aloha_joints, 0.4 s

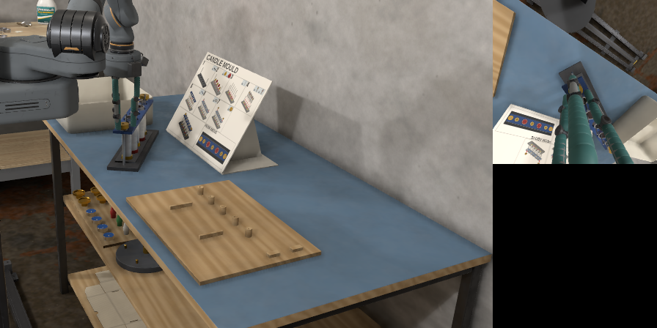R joints 59 -116 46 103 -8 35 155, 346 187 142, -1 1 -100, -95 30 1, 41. Torso joints 868. Base. Camera -222 -1429 693, 48 80 -37, 86 -50 5
[1.023, -2.022, 0.802, 1.804, -0.143, 0.619, 2.704, 0.32, 0.868, 0.000, 0.000, 0.000]

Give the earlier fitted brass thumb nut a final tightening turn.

[1.020, -2.020, 0.782, 1.808, -0.148, 0.637, 2.703, 0.32, 0.868, 0.000, 0.000, 0.000]
